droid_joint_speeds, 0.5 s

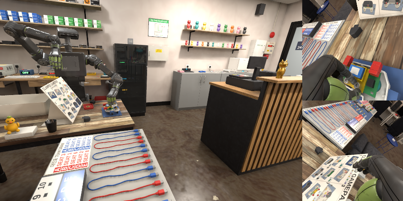R joints 142 24 -114 115 95 -69 87, 424 -45 1106, 0 0 -100, 100 0 0, 96, tips 15 -12 123, 21 106 124, 4 106 125, -13 107 122, -28 104 102. L joints 41 42 -29 75 70 -69 -34, 566 312 805, -1 2 -100, -74 67 2, 1, tips 16 -35 124, 16 -59 124, 7 -44 65, -9 -40 58, -21 -40 53. Torso joints 379. Base. Camera 1747 138 1244, -86 40 -32, 41 91 4

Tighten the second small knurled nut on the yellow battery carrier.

[0.00, 0.00, 0.00, 0.00, 0.00, 0.00, 0.00, 0.00, 0.000, 0.000, 0.000, 0.000, 0.000, 0.000, 0.000, 0.000, 0.000, 0.000, 0.000, 0.000, 0.000, 0.000, 0.000, -0.27, -0.03, 0.15, 0.46, -0.88, 0.05, 1.42, 0.95, 0.002, 0.014, 0.001, -0.003, -0.014, 0.002, -0.001, 0.000, 0.003, 0.000, 0.000, 0.000, 0.001, 0.001, 0.002, 0.001, 0.000, 0.000, 0.000]
